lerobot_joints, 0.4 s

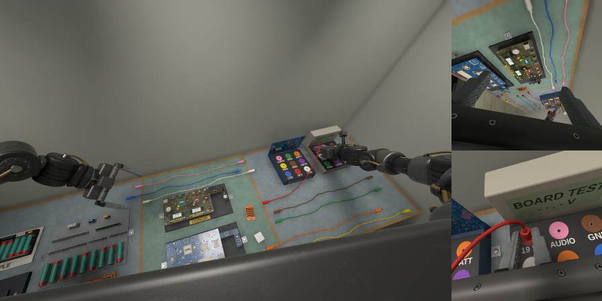R joints 48 62 -95 63 4 5 88, 593 -588 64, 74 9 -67, 13 -99 0, 18. L joints 74 66 -94 114 -50 11 20, 420 290 204, 0 -57 -82, 90 -35 24, 110. Torso joints 877. Base. Head -9 53. Camera 124 -11 765, 60 -9 -80, -15 -99 0
{"right_j1.pos": 48.2, "right_j2.pos": 62.0, "right_j3.pos": -95.3, "right_j4.pos": 62.7, "right_j5.pos": 4.5, "right_j6.pos": 4.6, "right_j7.pos": 87.6, "right_grip.pos": 16, "left_j1.pos": 73.7, "left_j2.pos": 66.3, "left_j3.pos": -94.3, "left_j4.pos": 113.9, "left_j5.pos": -50.0, "left_j6.pos": 11.2, "left_j7.pos": 20.3, "left_grip.pos": 100, "t1.pos": 877.1, "forward.pos": 0.0, "left.pos": 0.0, "turn_left.pos": 0.0, "pan.pos": -8.5, "tilt.pos": 52.8}

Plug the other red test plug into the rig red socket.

{"right_j1.pos": 49.0, "right_j2.pos": 66.3, "right_j3.pos": -95.4, "right_j4.pos": 69.3, "right_j5.pos": 3.6, "right_j6.pos": 2.5, "right_j7.pos": 85.9, "right_grip.pos": 16, "left_j1.pos": 73.7, "left_j2.pos": 66.3, "left_j3.pos": -94.3, "left_j4.pos": 113.9, "left_j5.pos": -50.0, "left_j6.pos": 11.2, "left_j7.pos": 20.3, "left_grip.pos": 100, "t1.pos": 877.2, "forward.pos": 0.1, "left.pos": 0.0, "turn_left.pos": 0.0, "pan.pos": -8.5, "tilt.pos": 52.8}
